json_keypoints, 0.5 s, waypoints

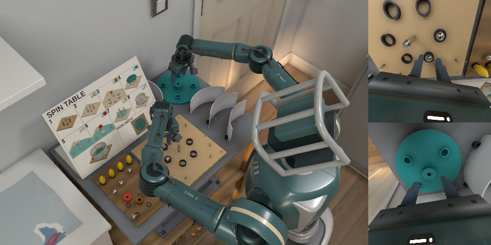R 648 -337 76, 17 -3 -98, 17 99 0, 56. L 509 -23 49, 0 0 -100, 50 86 0, 31. Base. Camera 12 646 1282, 31 -52 -80, -84 -54 2
{"right": {"points": [627.6, -333.7, 194.7, 641.5, -374.8, 76.5, 654.6, -299.5, 76.5]}, "left": {"points": [509.8, -23.4, 168.7, 522.2, -1.5, 48.6, 496.7, -45.2, 48.7]}, "base": [0.0, 0.0, 0.000]}

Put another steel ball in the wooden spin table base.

{"right": {"points": [627.6, -333.6, 194.8, 641.4, -374.7, 76.6, 654.6, -299.4, 76.6]}, "left": {"points": [555.6, 126.3, 177.6, 568.1, 148.1, 57.6, 542.6, 104.5, 57.6]}, "base": [-0.2, 0.2, 0.000]}
